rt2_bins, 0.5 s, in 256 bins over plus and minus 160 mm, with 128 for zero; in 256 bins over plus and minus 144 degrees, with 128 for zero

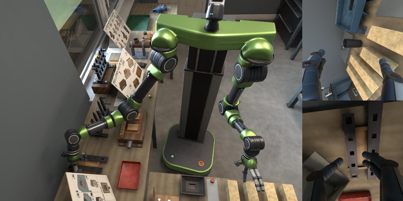R 618 -606 77, -2 0 -100, -99 -16 2, 46, tips 0 -32 146, 12 31 147, -12 31 147. L 469 358 94, 78 28 -56, -50 -27 -83, 126, tips 0 75 145, 12 -74 147, -12 -74 147. Base. Camera 915 0 1214, -60 -23 -77, -29 96 -6

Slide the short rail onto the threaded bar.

0 128 128 113 128 128 128 162 128 128 128 128 128 128 128 128 128 128 128 128 128 128 128 0 128 128 128 128 128 128 128 128 128 128 128 128
